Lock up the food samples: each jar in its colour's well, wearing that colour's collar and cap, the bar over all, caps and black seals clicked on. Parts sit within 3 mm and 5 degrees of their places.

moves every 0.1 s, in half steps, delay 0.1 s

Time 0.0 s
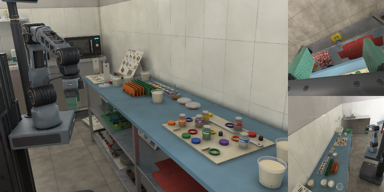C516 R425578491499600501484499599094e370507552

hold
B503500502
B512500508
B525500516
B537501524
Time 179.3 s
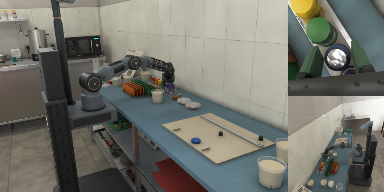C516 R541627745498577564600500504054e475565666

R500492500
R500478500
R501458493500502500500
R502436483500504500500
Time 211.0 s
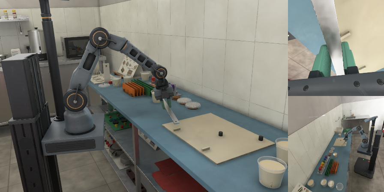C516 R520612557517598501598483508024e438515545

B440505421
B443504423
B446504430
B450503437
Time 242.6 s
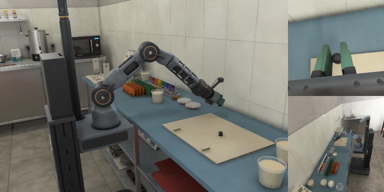C516 R603616598571558540550500413018e503534565

R455484604500482500500
R455486604500482500500
R456486602502482501500
R456488602502484501500
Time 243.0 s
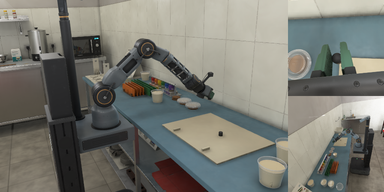C516 R594613620565558549560500420018e498532573

R455490604500484500500
R453490603500482500500
R453490603500482500500
R453492603500482500500
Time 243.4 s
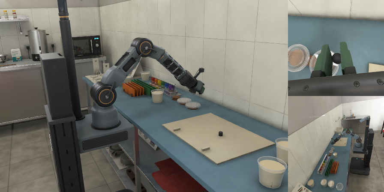C516 R584611642559558557570500428018e494531581

R455494604500482500500
R455494604503482500500
R453496603502482501500
R453498603500482500500
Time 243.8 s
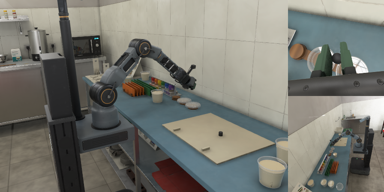C516 R574610664551558564579500438018e492534590

R453500603500482500500
R455500604500482500500
R455498604500482500500
R455498601500482500500
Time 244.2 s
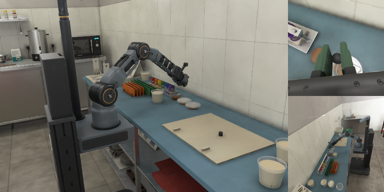C516 R564610686542558570586500449018e490540599

R455498601503484500500
R456498600503484500500
R461500588500486500500
R468502570500490500500
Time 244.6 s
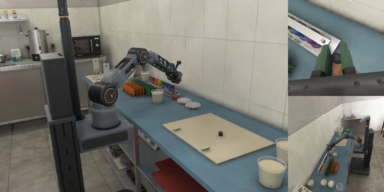C516 R555610706533558575591500459018e488549608

R481504547500494500500
R489504528500496500500
R495502512
hold
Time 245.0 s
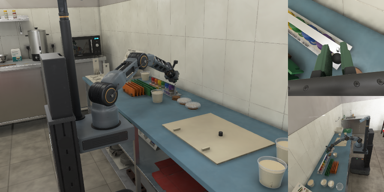C516 R552611714531558576593500462018e487554612

R500500500
hold
R502500501
R506502508
R510504516
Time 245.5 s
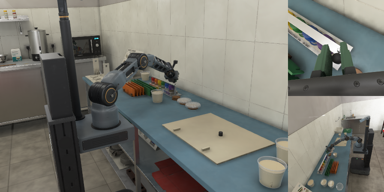C516 R552611714531558576593500462018e488556612

R512508523
R512512526
R510520516
R505526507
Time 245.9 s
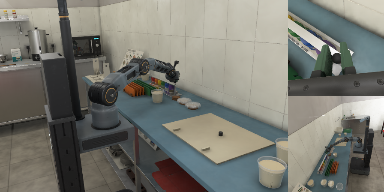C516 R554614719531558575593500462018e489565615

R502524501
R500526500
R498524499
R500530500
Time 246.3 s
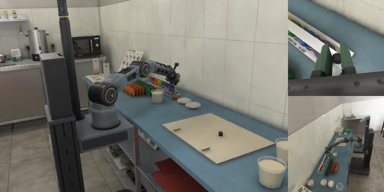C516 R554617719532556576592500462018e490567615

R500530500
R500528500
R500516500
R500502500
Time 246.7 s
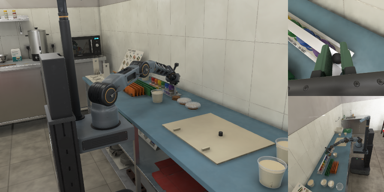C516 R555617719531557576593500462018e490567615

R500500500
hold
hold
R500498500500500500510
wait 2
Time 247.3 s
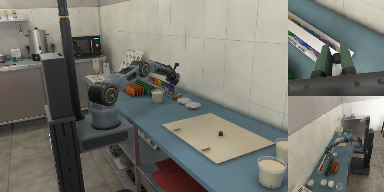C516 R555617719531557576593500462018e490567615

hold
hold
hold
R501494498
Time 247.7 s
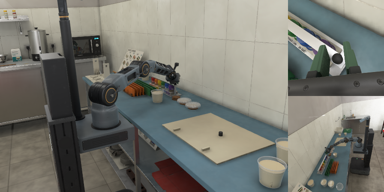C516 R555616719531557576593500462028e490567615

R501482498
R501470493
R503466481
R508468457500500500508
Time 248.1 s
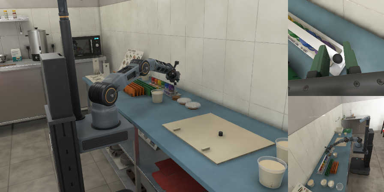C516 R555611717531557576593500462028e489562614

R515478425499500502500
R520488404
R522496395496500502500
R522502392
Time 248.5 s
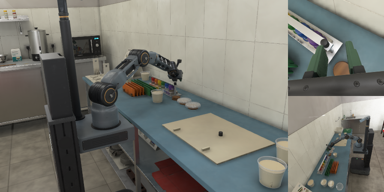C516 R559608699531559575592500462036e490546604

R521502394497500500500
R522504392497502500500
R522504392496502502500
R522504392
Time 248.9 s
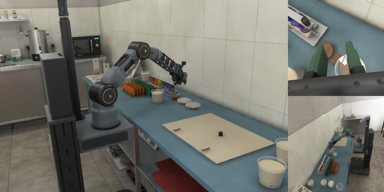C516 R563608676531560574592500461036e491535593

R522504392496500502500
R521506394
R521506394496500502500
R522508392
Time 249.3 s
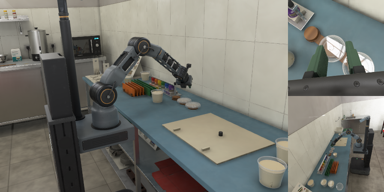C516 R568609651531562572592500461036e492529582

R522508392
R522508392496500502500
R522510392
R522510395496502502500
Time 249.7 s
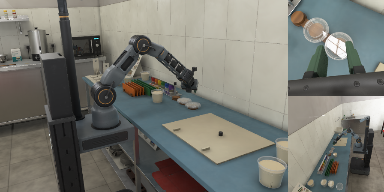C516 R572610631531563571592500461036e493527572

R522512395
R521512394
R522514392496500502500
R522514395
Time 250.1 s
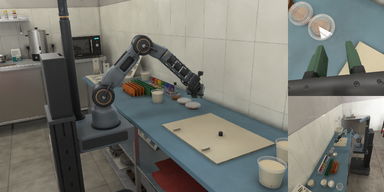C516 R577613608531565570592500460036e496527563

R521516396
R521518394497502500500
R521520394496502502500
R521520396
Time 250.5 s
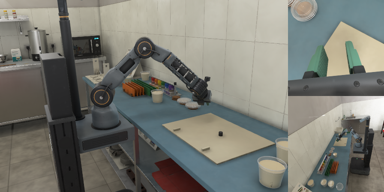C516 R582617583531567568591500459036e500530553

R521522396497500503500
R522522395496500502500
R522522395
R521522396497502500500
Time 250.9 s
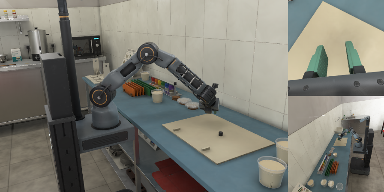C516 R586621563530568567591500459036e504536543

R520522398496502502500
R518524407
R516526424
R512526447
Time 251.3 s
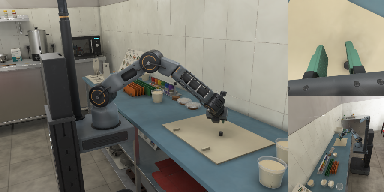C516 R591627542530569566591500459036e508545533

R506522471
R502516489
R500508497
hold
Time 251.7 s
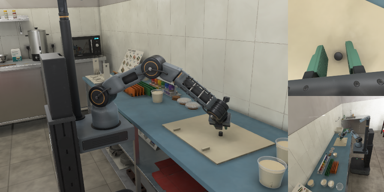C516 R591630539530569566591500459036e509548531

hold
hold
R502508504
R502518504499500502500
R502530504
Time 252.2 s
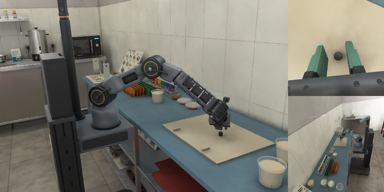C516 R591631540530569566591500459036e510549531

R502534504
R500530503
R500520500
hold
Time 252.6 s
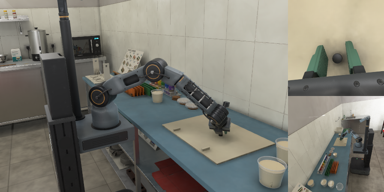C516 R591637541529570566591500459036e511553531

hold
R500500500
R500500500498500499464
hold
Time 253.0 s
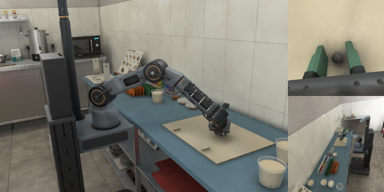C516 R591638540530570565591500459036e511553531

hold
hold
hold
hold
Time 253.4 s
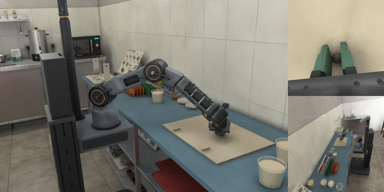C516 R591638540530570565591500459019e511553531

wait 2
R500494500
R500484500
R494470513
R485460535
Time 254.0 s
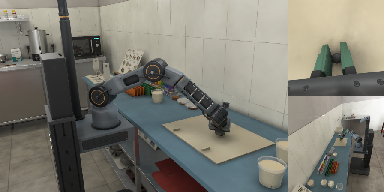C516 R591634541530570565591500459019e510550531

R479454558
R470456577
R466458587502498501500
R464460593
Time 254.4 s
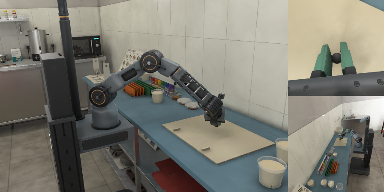C516 R586626554530570565591499458019e505538540

R464464593
R464466593500498500500
R464468593500496500500
R464468593
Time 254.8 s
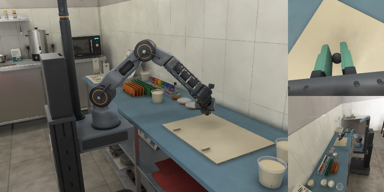C516 R578618574529570565591500460019e498528549

R463470595
R463472595502498501500
R463474595
R463476595501498498500
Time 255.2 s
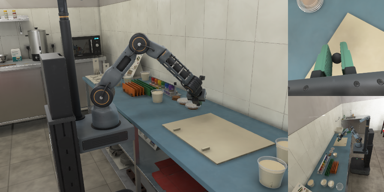C516 R569612596528570566592500461019e490522558

R461480596501498498500
R461484596
R463486598502498501500
R463488598500496500500
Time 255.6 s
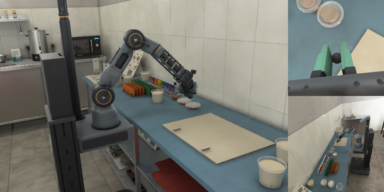C516 R562609614528570566592500462019e484519566

R462492599
R460496598
R461498596502498501500
R463498595
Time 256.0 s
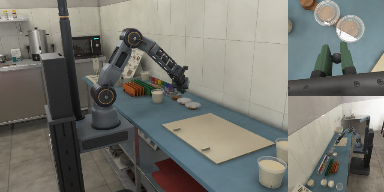C516 R553607638526570567593500463019e481519574

R466498587
R471500573501498498500
R480502551
R488504532
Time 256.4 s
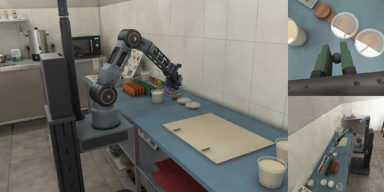C516 R547607653526569567594500465019e479520580

R493504518
hold
hold
hold
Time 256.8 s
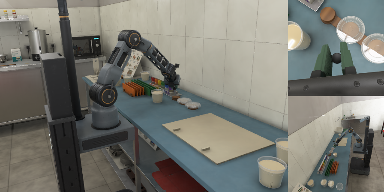C516 R546608656526569567594500465019e480521581

hold
hold
B495500494
B487500483
B478501470
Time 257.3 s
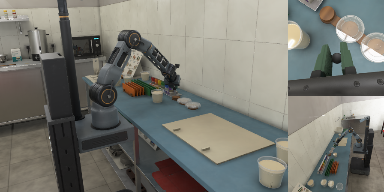C516 R546608651528569567592500462019e478521579

R500498497 B469501458
B461502448
R500498497 B454503439
B449503431
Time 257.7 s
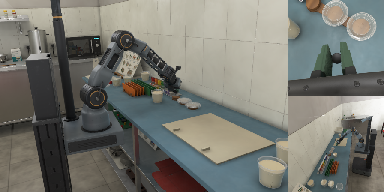C516 R546608628537569562586500449019e468521566

B445504428
B442504424
B440504422
B441504423
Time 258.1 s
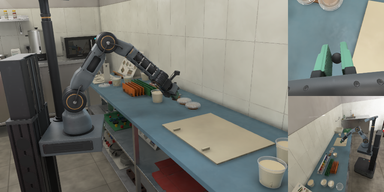C516 R536608588551569551571500430019e448521549

R500500500 B443504424
B446504428
B451503436
B457503445
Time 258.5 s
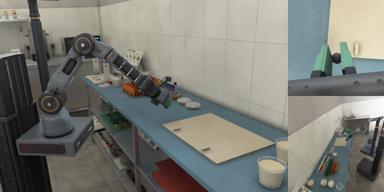C516 R523608560560569541557500417019e426521538

B464502454
R502500501 B473502465
B482501478
R503502503 B491501490
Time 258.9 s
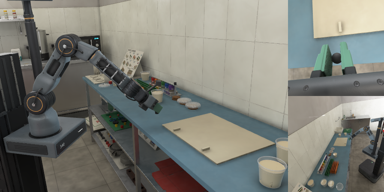C516 R512608546564569534547500412019e414521534

R500502503 B494501501
B491501512
R499498502 B482500525
R497496503 B473500539
